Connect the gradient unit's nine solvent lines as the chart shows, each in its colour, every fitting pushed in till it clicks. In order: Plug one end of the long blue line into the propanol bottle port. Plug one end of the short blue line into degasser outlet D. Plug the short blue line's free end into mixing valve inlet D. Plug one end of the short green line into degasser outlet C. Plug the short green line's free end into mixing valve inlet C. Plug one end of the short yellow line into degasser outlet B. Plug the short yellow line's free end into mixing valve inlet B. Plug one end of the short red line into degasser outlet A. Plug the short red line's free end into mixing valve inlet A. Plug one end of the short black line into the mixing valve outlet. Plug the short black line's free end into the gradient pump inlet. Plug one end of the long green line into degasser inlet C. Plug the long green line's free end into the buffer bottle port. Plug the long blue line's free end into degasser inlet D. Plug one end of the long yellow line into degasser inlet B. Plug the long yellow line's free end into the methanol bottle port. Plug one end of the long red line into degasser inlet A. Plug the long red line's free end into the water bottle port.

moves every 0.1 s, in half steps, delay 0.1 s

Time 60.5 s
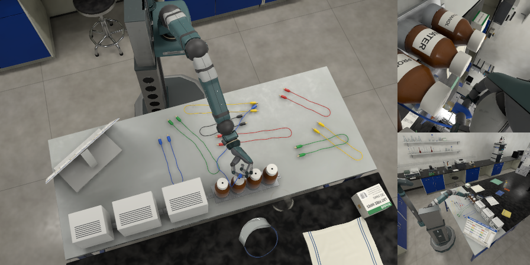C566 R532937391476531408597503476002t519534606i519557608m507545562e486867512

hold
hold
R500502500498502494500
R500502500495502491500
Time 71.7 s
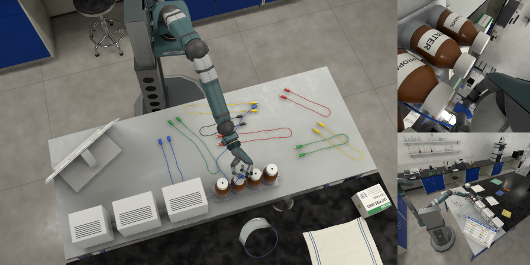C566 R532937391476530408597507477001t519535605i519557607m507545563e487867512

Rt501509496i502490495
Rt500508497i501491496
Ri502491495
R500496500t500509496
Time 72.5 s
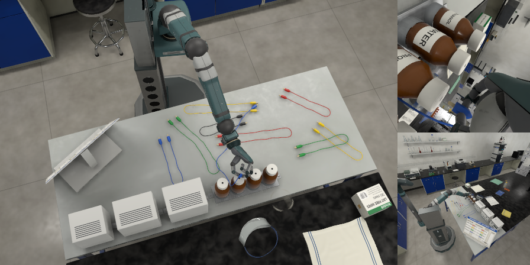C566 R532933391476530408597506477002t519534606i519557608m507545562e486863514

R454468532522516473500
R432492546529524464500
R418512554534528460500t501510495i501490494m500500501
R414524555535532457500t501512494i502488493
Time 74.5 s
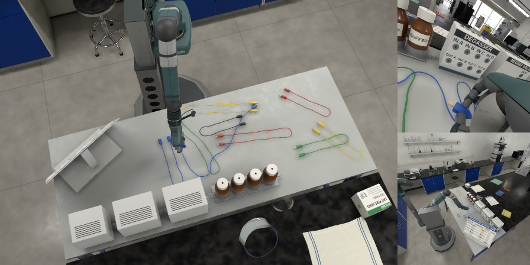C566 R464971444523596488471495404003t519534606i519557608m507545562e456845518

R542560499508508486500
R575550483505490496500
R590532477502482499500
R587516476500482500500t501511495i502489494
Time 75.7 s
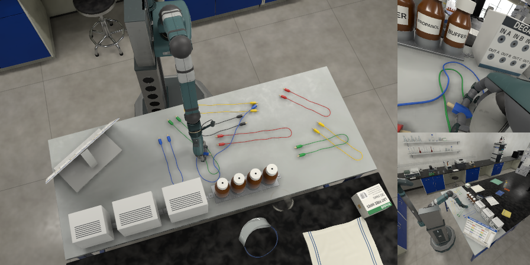C566 R494986438532595496481502402002t519534606i520557608m507546563e471860511

hold
hold
hold
hold
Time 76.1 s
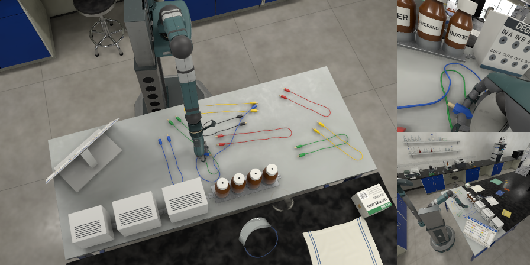C566 R495986438532595495481502402002t518534606i519557608m507546563e471860511

R500498500t500508497i501493496m500499502
Rt500501499i500500498m500499505
Rt499496502i499507500m500498510
Rt500495500i499507500
Rt499494500i499507500m500500506
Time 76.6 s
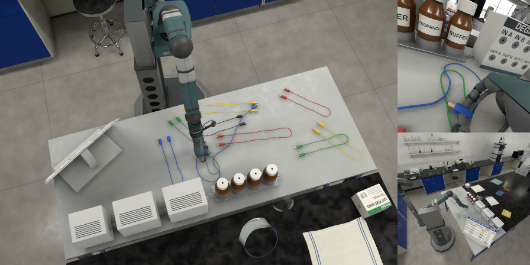C566 R495985438532595495481502402006t518532607i518561608m507543570e471859511

Rt500497499i500503500
Rt500498500i500502500
hold
R500496500
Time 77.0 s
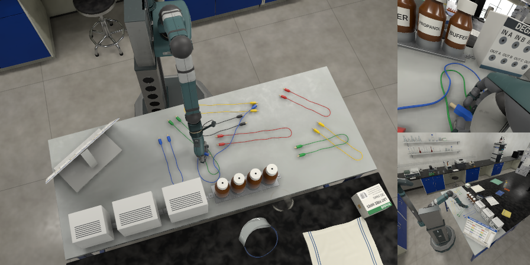C566 R495985438532595495481502402012t517528606i518566608m507544574e471859511

R500490500
R500482500
R500472500
R500462500
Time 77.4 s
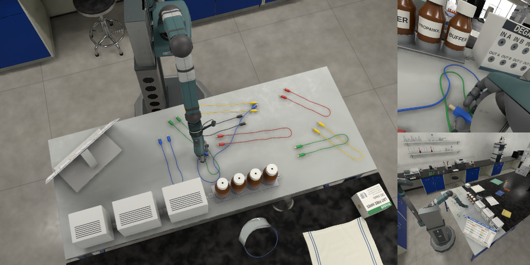C566 R495983438532595495481502402013t517527607i517567608m507544574e470857512

R502468499
hold
hold
hold
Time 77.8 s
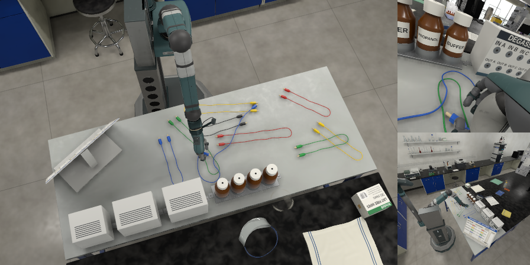C566 R495978438532595495481502402013t517527607i517567608m507544574e470854514

R498486501499504496500
R498476501497508492500
R497482503494516485500
R498498505492520479500
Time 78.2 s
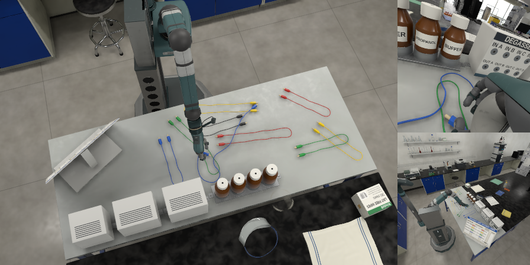C566 R495976438534594494478501402013t517527607i517567608m507544574e470852515

R498518505494518483500
R499530503496510489500
R499524503498506494500
hold
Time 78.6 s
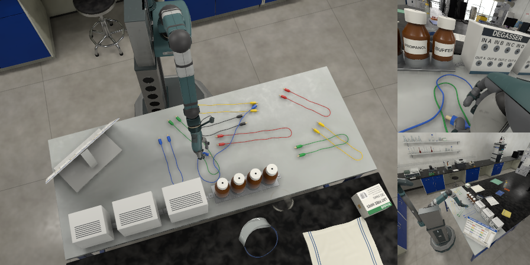C566 R495978438543589485467501406013t517527607i517567608m507544574e470854514

hold
hold
R500508500498500501500
R500518500
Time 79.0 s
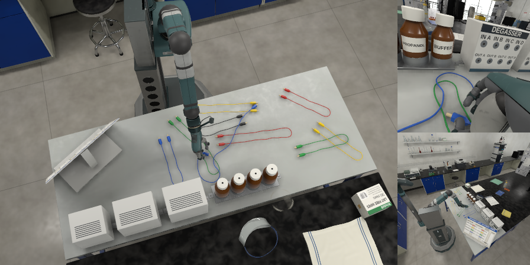C566 R495979438544588484466500406013t517527607i517567608m507544574e470856513

R500528500
R500532500
R500530500
R500524500
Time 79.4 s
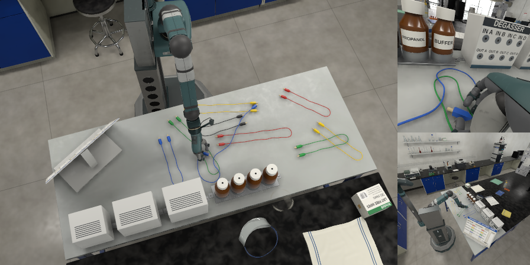C566 R495984438544588484466500406013t517527607i517567608m507544574e470859511

hold
R499512503
Rt499499501i499501501
Rt498499501
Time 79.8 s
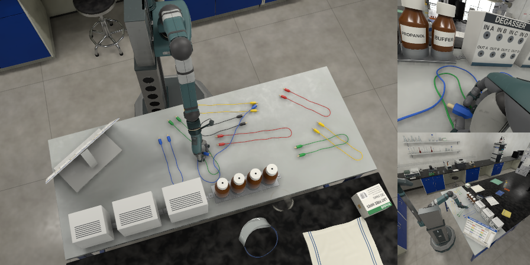C566 R495986438544588483466499406013t518527606i518566607m507544574e470861510

hold
R501508502i499502501
R501506502t499504501i500496501
hold
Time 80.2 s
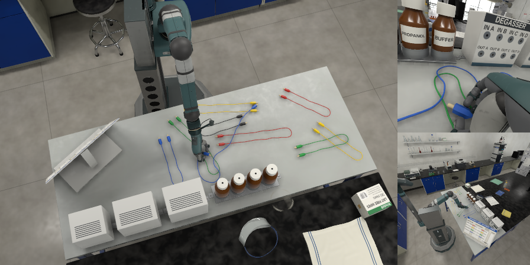C566 R495986438544588484466499406013t518527606i517566607m507544574e470861510

R499506503500500500500t500504500i501495500
Rt500503500i501495500
Rt499503500i500495500
R500506500i500495500
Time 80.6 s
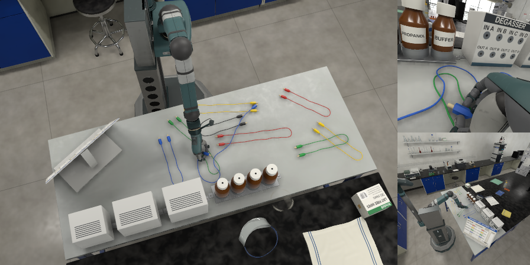C566 R494986438544588483466499406006t519531606i518561608m507544574e470861510

Rt499497500i500495500
Rt499500499i500499499
Rt500503499i501497499m500500498
Rt500506498i501496498m500500497
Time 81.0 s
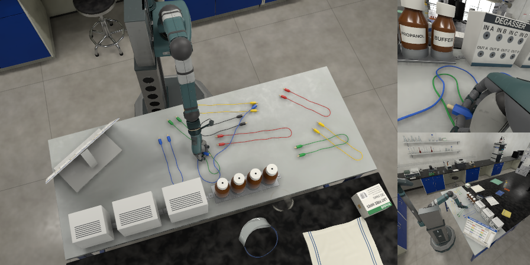C566 R494986438544588483466499406005t518531606i518558607m507544574e470861510

Rt500506498i501495498m500500497
Rm500500497
Rm500500497
Rt500505498i501494498m500500497
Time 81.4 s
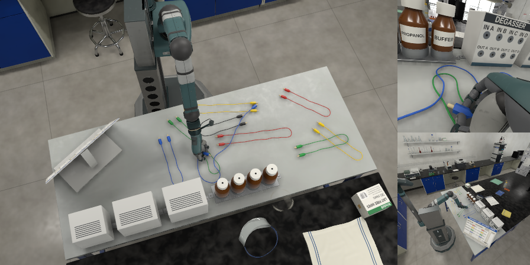C566 R494986438544588483466499406002t519534605i519558607m507544571e470861510

Rm500500497
hold
Rm500500497
R503498501t500511495i502488494
R503486501t501518490i503482489m500501498
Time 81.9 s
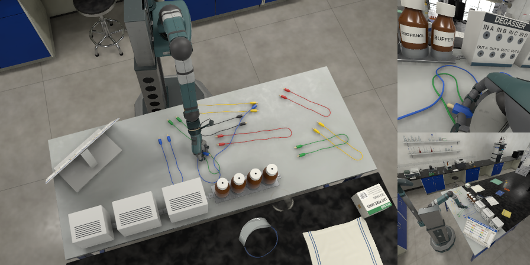C566 R494986438544588483466499406002t519534606i519558607m507544566e470861510

R503470501t502520488i502481487m500501498
R501458502501498502500t502516491i500484490m500501498
R504440505498492507500t502512494i501488493m500501497
R508424510496486512500t502509496i502491495m500500498
